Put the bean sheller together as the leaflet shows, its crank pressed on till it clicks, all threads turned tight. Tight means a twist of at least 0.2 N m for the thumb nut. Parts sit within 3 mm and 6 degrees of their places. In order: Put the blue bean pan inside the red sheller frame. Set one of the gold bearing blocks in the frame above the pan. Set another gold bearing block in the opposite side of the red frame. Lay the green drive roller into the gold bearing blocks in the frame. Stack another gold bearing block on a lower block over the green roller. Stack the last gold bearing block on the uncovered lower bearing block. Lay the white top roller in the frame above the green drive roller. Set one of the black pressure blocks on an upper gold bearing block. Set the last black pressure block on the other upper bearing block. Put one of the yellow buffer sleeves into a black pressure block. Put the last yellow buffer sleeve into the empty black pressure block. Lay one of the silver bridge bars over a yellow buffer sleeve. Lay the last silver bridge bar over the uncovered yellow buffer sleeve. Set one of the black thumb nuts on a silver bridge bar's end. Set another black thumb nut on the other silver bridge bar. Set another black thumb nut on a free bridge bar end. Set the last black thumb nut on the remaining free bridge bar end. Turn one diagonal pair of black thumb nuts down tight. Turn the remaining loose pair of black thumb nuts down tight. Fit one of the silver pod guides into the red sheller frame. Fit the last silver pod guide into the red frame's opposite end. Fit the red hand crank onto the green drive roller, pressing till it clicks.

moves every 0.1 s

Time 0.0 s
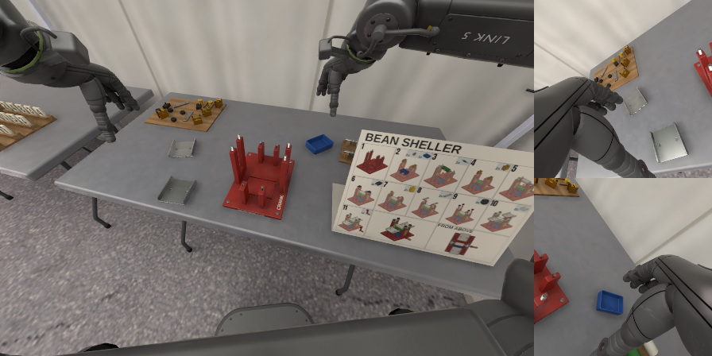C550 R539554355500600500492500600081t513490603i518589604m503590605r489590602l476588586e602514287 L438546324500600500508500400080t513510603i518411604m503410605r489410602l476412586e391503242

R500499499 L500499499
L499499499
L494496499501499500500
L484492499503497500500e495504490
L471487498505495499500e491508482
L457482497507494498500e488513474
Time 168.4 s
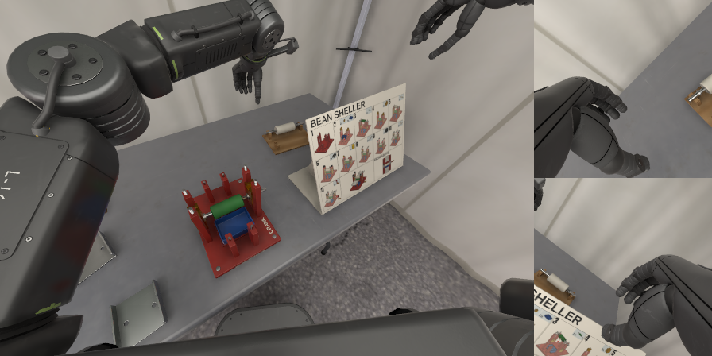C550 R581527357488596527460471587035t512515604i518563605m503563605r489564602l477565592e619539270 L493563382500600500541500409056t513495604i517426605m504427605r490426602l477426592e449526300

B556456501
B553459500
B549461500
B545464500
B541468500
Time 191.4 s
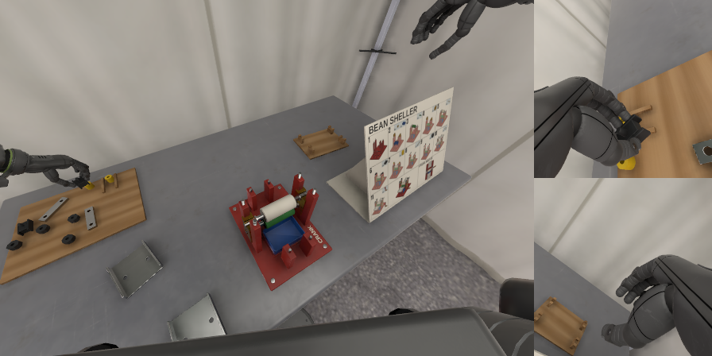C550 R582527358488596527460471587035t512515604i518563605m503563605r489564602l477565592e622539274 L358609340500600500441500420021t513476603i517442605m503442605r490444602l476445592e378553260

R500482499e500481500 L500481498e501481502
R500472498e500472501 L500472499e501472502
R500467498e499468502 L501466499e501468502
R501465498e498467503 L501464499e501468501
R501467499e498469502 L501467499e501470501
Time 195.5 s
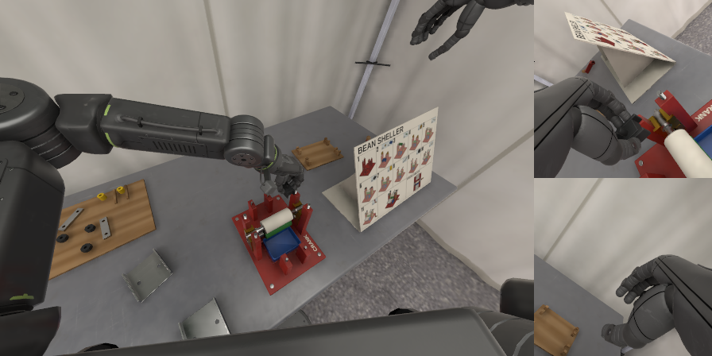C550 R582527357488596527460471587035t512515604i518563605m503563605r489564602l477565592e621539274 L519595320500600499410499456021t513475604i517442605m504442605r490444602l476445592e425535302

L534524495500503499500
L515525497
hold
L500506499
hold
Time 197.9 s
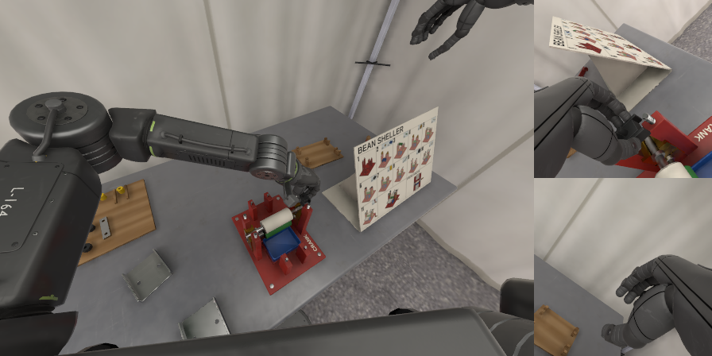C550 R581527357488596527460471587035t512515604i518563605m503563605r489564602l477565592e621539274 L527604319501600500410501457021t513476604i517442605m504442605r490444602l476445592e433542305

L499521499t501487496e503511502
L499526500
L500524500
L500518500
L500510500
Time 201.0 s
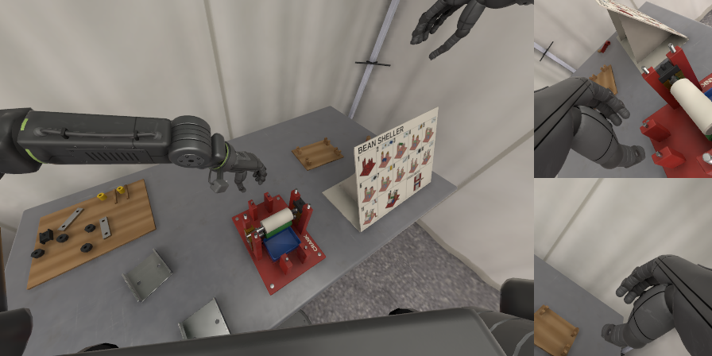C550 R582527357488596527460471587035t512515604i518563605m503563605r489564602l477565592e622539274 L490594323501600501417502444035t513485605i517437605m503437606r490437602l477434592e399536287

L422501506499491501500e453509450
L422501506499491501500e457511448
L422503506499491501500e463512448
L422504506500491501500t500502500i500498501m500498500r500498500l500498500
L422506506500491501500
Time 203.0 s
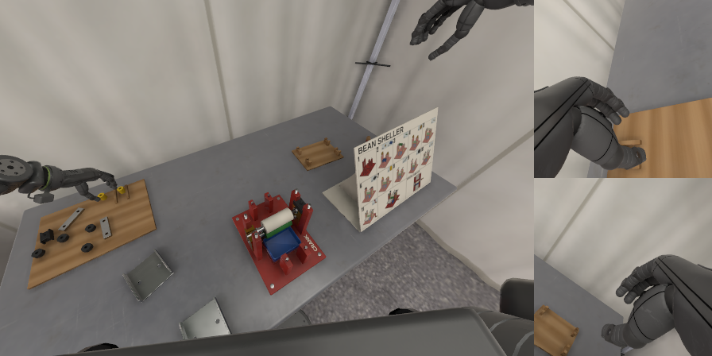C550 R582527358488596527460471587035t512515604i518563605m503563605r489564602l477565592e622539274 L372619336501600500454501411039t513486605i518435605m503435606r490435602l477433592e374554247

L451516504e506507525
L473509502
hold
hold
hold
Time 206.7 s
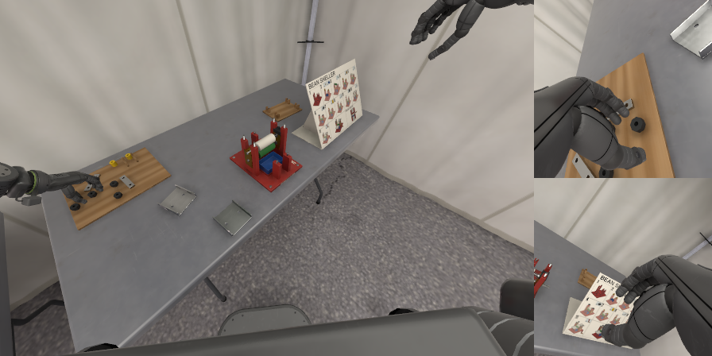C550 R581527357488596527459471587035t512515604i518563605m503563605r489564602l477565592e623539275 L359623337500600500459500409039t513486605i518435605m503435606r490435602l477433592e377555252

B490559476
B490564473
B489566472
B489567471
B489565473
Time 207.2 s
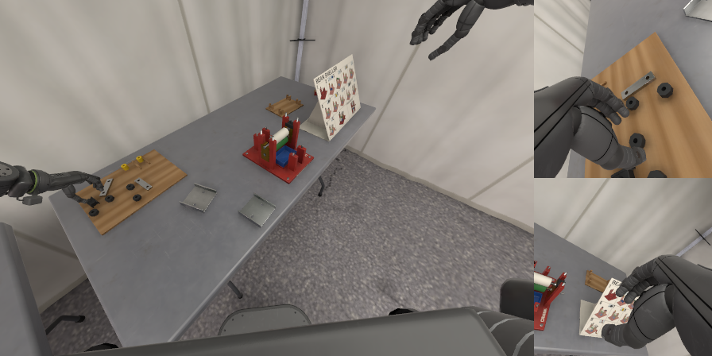C550 R582527358488596527460471587035t512515604i518563605m503563605r489564602l477565592e625539276 L360623337500600500459500409039t513486605i518435605m503435606r490435602l477433592e379555253

B490561474
B491554477
B492546480
B494536485
B496526489
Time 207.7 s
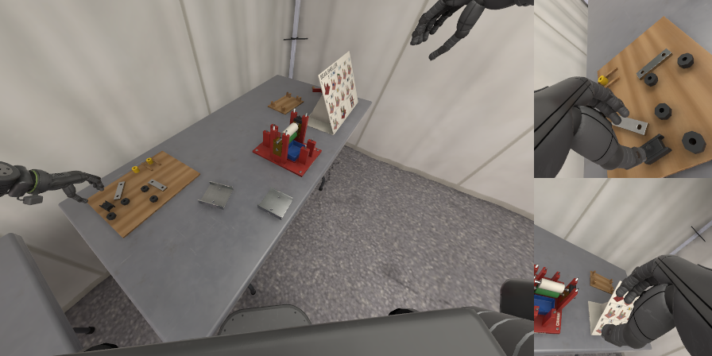C550 R582527358488596527459471587035t512515604i518563605m503563605r489564602l477565592e624539275 L360623338500600500459500409039t513486605i518435605m503435606r490435602l477433592e378555253

B498514494
hold
hold
hold
hold
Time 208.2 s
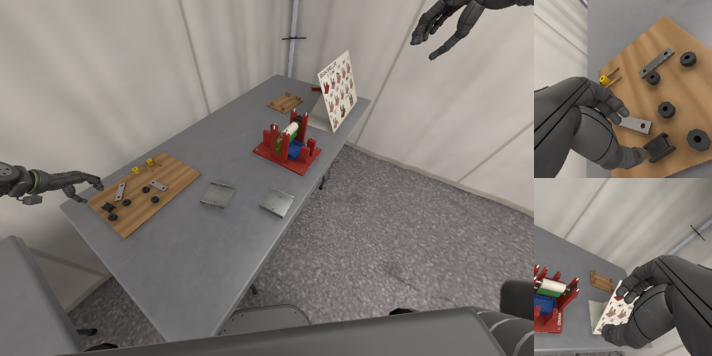C550 R582527358488596527460471587035t512515604i518563605m503563605r489564602l477565592e621539274 L360623337500600500459500409039t513486605i518435605m503435606r490435602l477433592e375555253

hold
hold
hold
hold
L502518500500501500500
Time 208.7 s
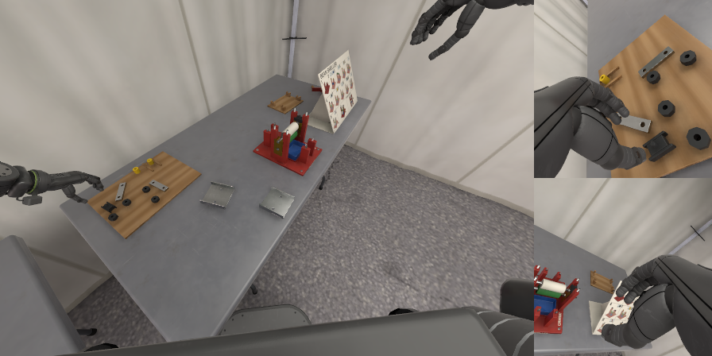C550 R582527358488596527460471587035t512515604i518563605m503563605r489564602l477565592e622539274 L360623337500600500459500409039t513486605i518435605m503435606r490435602l477433592e376555253

L502536500500502500500
L501549500
L501549499
L501539499
L501528498
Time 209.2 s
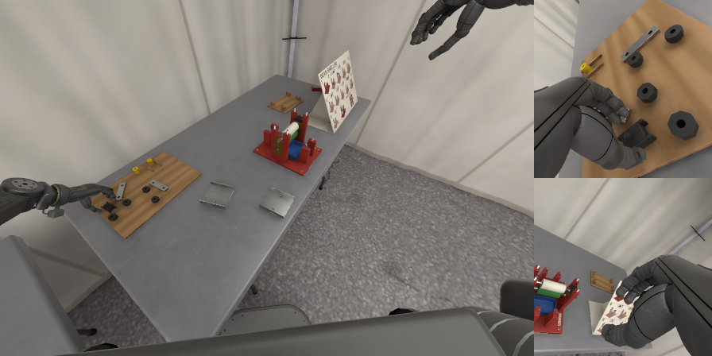C550 R582527358488596527459471587035t512515604i518563605m503563605r489564602l477565592e622539274 L360640337500600500457500410039t513486605i518435605m503435606r490435602l477433592e379563258

L501516498
hold
hold
Lt500495499i500503500m500502500r500503500l500503500
L500500500t500490499i500508500m500508500r500508500l500508500
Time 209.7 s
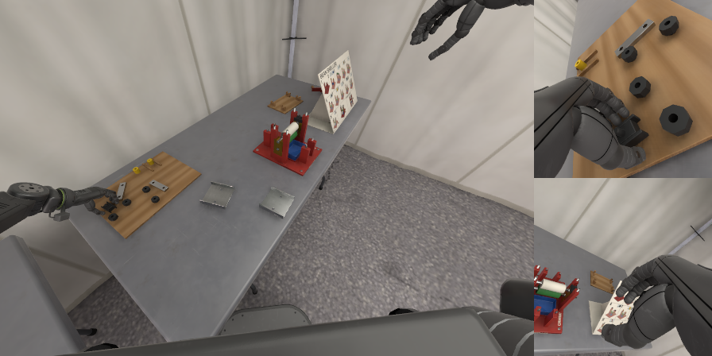C550 R582527358488596527460471587035t512515604i518563605m503563605r489564602l477565592e622539274 L360643337500600500457500410035t513484605i517436605m503438605r490436602l477434592e379565260

Lt500489500i500512500m500510500r500511500l500512500
Lt500497500i500501500m501500500r500505500l500506500
Lt500493498i500502499m500500499r500504500l500504500
Lt501487497i500503499m500501499
L500498499t501486496i500506498m500504499
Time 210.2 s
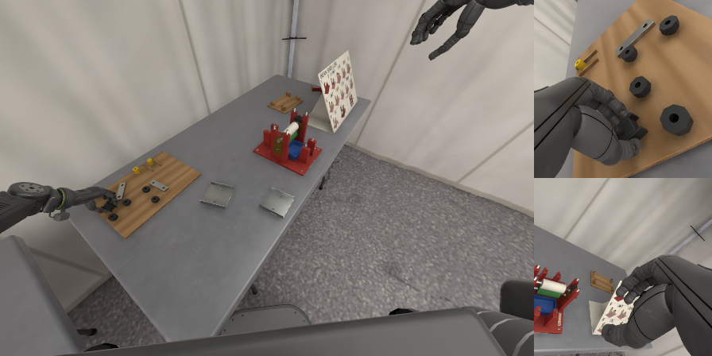C550 R582527358488596527460471587035t512515604i518563605m503563605r489564602l477565592e622539274 L360643337500600500457500410022t513476604i518441605m503442605r489444602l477443592e379565260

L500494499i500507498m500504499r500503499l500502500
L500488499i500509498m500505499l500502500
L501478499
L501469499
L501461499t500488496
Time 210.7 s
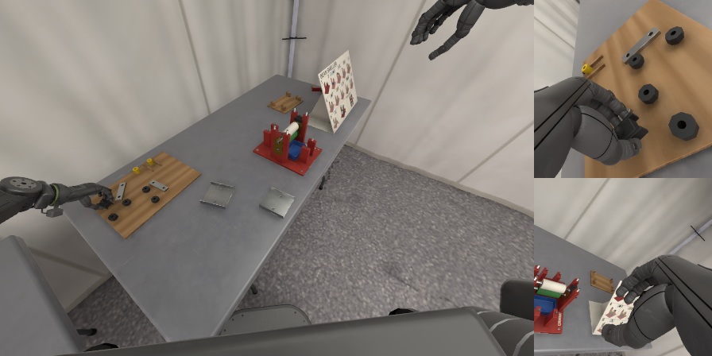C550 R582527357488596527460471587035t512515604i518563605m503563605r489564602l477565592e622539274 L360637337500600500457500410021t514476604i518442605m503443605r489444602l477445592e378562258

L500458499
L500468499
hold
hold
hold
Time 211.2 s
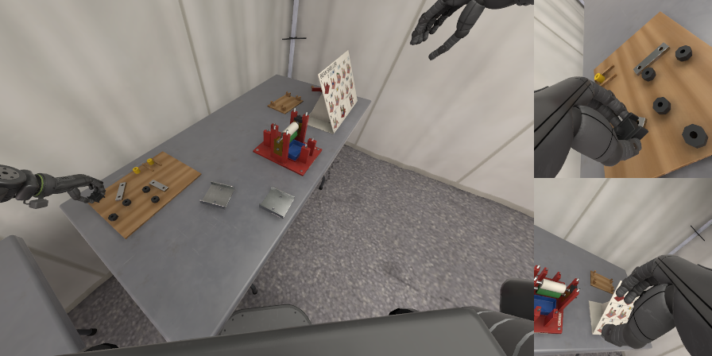C550 R582527358488596527460471587035t512515604i518563605m503563605r489564602l477565592e622539274 L360627337500600500457500410021t514476604i518442605m503443605r489444602l477445592e376558254

hold
hold
Lt499487497i500507499 B501498502
B502493507
B505485515
L502498500 B509477524
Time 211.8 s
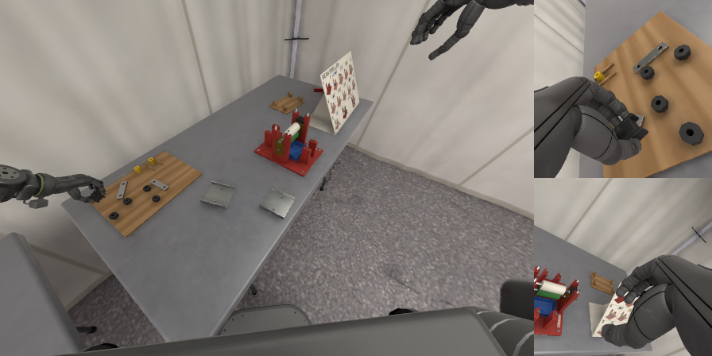C550 R582527358488596527459471587035t512515604i518563605m503563605r489564602l477565592e623539274 L360627338500600500457500410021t513476604i518442605m503443605r489444602l477445592e377558255

B512469532
B515461540
B517454546
B520449553
B523444558
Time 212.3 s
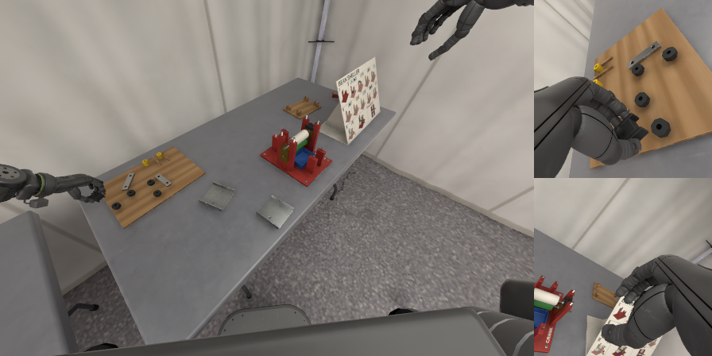C550 R582527358488596527460471587035t512515604i518563605m503563605r489564602l477565592e622539274 L360627338500600500457500410021t513476604i518442605m503443605r489444602l477445592e377558255

B525440563
B527436567
B528434570
B529431572
B529431572
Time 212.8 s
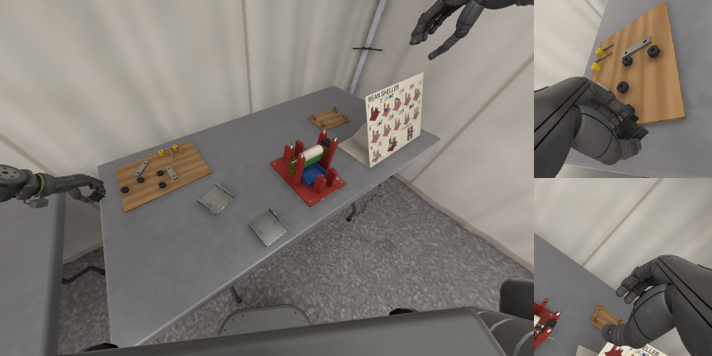C550 R582527358488596527460471587035t512515604i518563605m503563605r489564602l477565592e622539274 L360627338500600500457500410021t513476604i518442605m503443605r489444602l477445592e376558255

B529431572
B528432571
B527434569
B526437565
B525441561
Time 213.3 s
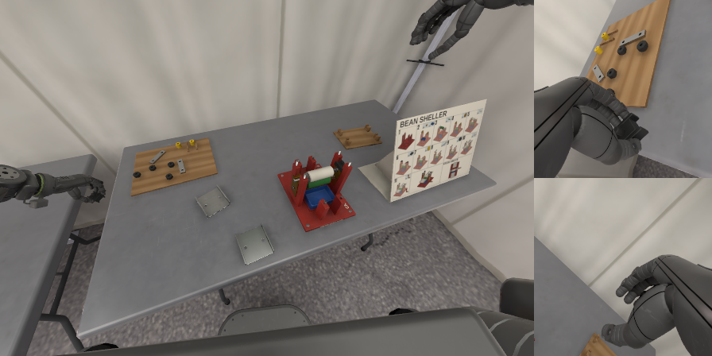C550 R582527358488596527460471587035t512515604i518563605m503563605r489564602l477565592e621539274 L360627338500600500457500410021t513476604i518442605m503443605r489444602l477445592e376558254

B522446557
B520452551
B517458544
B514464537
B510472529
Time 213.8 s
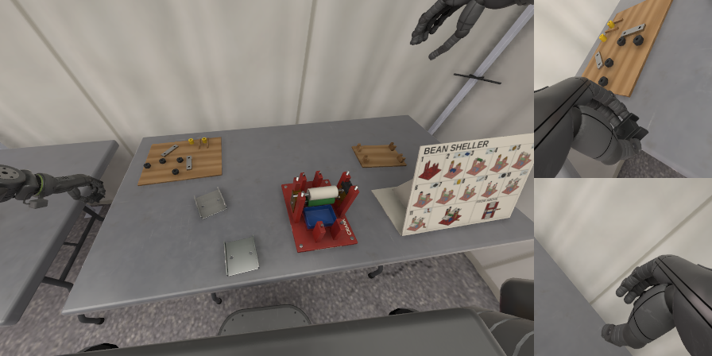C550 R582527357488596527460471587035t512515604i518563605m503563605r489564602l477565592e621539274 L360627337500600500457500410021t513476604i518442605m503443605r489444602l477445592e376558254

B507480521
B504488513
B503495505
B508499500
B519500499
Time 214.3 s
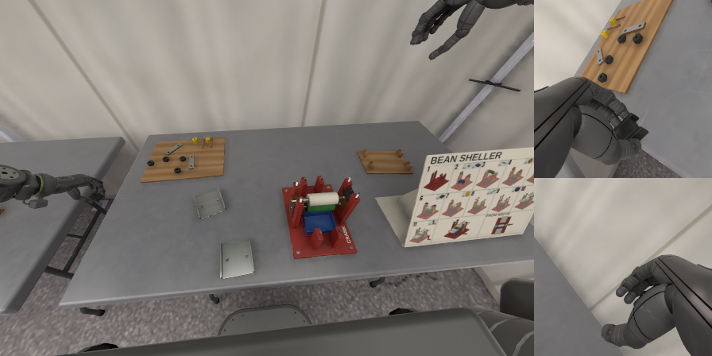C549 R582527358488596527460470587035t512515604i518563605m503563605r489564602l477565592e622539275 L360627338500600501457500410021t513476604i518442605m503443605r489444602l477445592e376558255

B532500500
B542500500
B550500500
B554500500
B555500500
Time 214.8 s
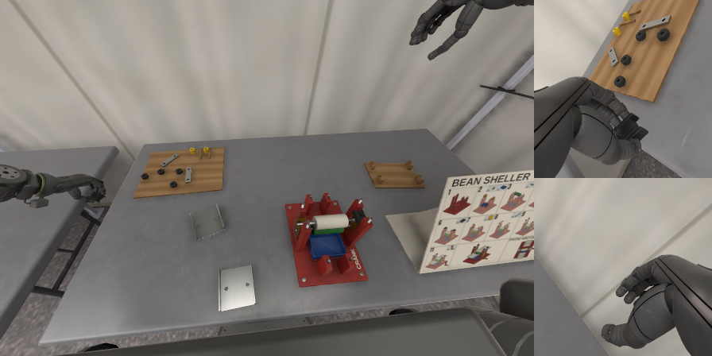C550 R582527358488596527460471587035t512515604i518563605m503563605r489564602l477565592e621539277 L360627338500600500457500410021t513476604i518442605m503443605r489444602l477445592e376558257

B553500500
B549500501
B541500500
B531500500
B519500500
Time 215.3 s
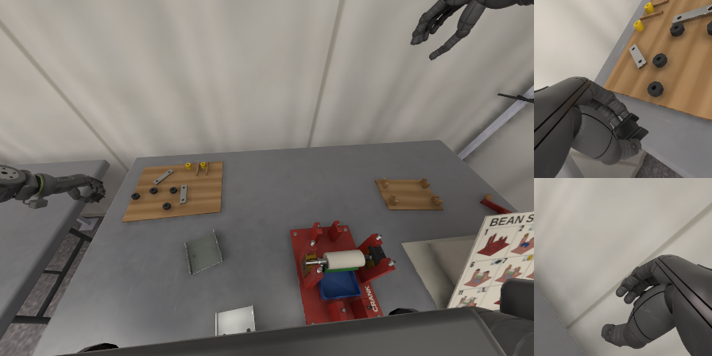C550 R582527357488596526459471587035t512515604i518563605m503563605r489564602l477565592e622539272 L360627337500600500457500410021t513476604i518442605m503443605r489444602l477445592e376557252

Lt499487496m501504498
hold
Li499508498
hold
hold
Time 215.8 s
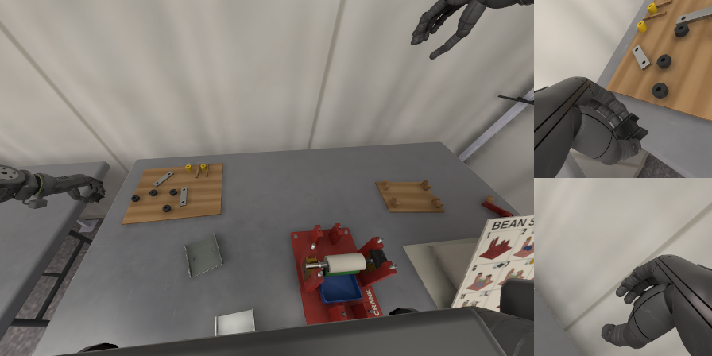C549 R582527357488596527460470587035t512515604i518563605m503563605r489564602l477565592e622539274 L360627338500600501457500410021t513476604i517443605m504443604r489444602l477445592e376558255

hold
hold
hold
hold
hold
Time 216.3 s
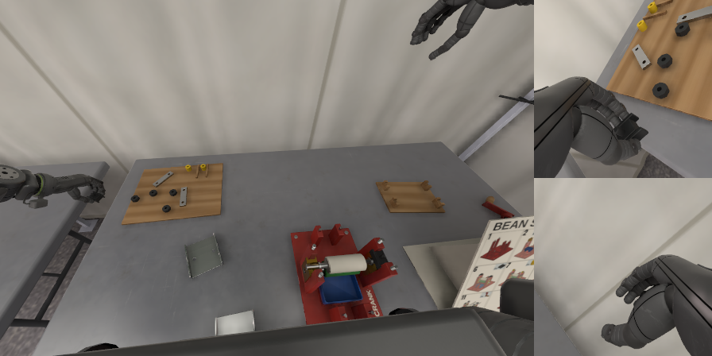C550 R582527357488596527460471587035t512515604i518563605m503563605r489564602l477565592e622539274 L360627337500600500457500410021t513476604i517443605m504443604r489444602l477445592e376558254

hold
L522492498500504500500
L544484497500508500500
L562476496500511500500
L569474495500512500500
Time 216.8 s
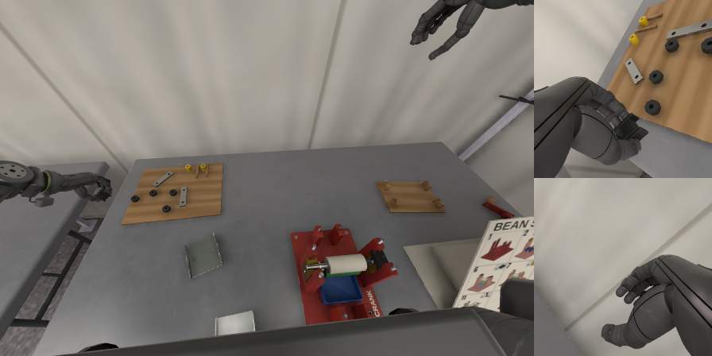C550 R582527357488596527459471587035t512515604i518563605m503563605r489564602l477565592e622539274 L370624337500600500451500413021t513476604i517443605m504443604r489444602l477445592e375556250

L571474495500513500500
L571474495500513500500
L571474495500513499500
L571474495500513499500e500492504
Re500498499 L571474495500513499500e502490509
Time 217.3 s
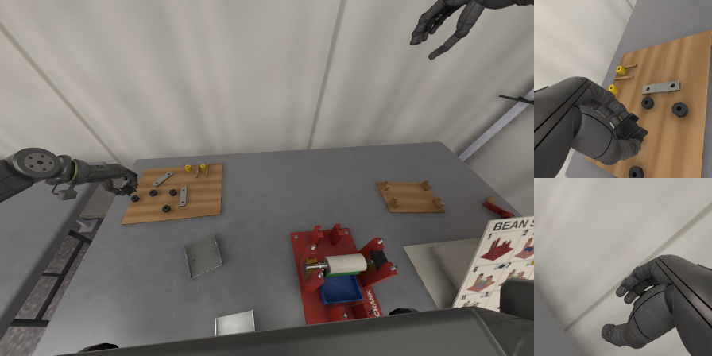C550 R582527358488596527460471587035t512515604i518563605m503563605r489564602l477565592e622539274 L398614335499600500437500422021t513476604i517443605m504443604r489444602l477445592e374553247

L572474495500513499500
L571475494500513499500
L571474494500513500500
L571475494500514500500
L571475494500514500500
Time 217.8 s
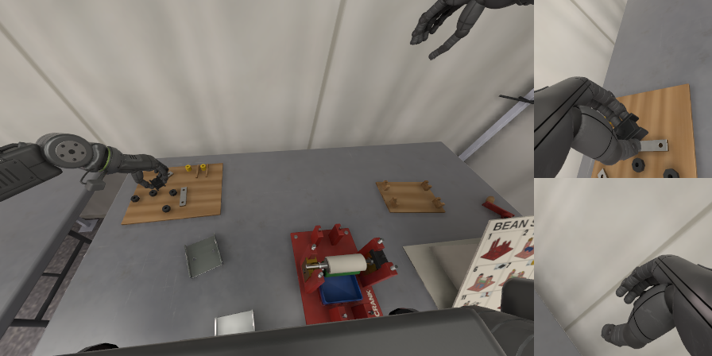C550 R582527358488596527460471587035t512515604i518563605m503563605r489564602l477565592e622538273 L426604333499600501424500435021t513476604i517443605m504443604r489444602l477445592e376549253

L571477490499514499500e513487533
L571479487499513499500e514486533
L570482481500513499500e515485531
L569486476500513499500
L567490470500513499500
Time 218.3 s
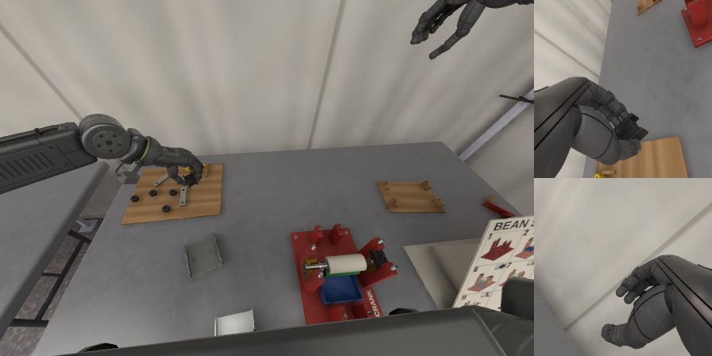C550 R582527358488596527460471587035t512515604i518563605m503563605r489564602l477565592e622538273 L454595328499600500414500450021t513476604i517443605m504443604r489444602l477445592e381544265

L566493466500513500500
L564495462500513500500
L563497460500513499500e525488533
L562499458500513499500
L561500457500513499500
